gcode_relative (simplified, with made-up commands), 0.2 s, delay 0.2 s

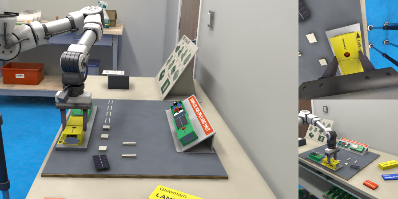R 518 -166 882, 0 0 -100, -100 -1 0, 57. Base. Camera 695 -1172 1346, 6 94 -33, 100 -5 5

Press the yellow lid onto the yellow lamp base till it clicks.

G91 G1 X0.2 Y-0.3 Z-4.1 A0.0 B0.0 C0.0 S47.0
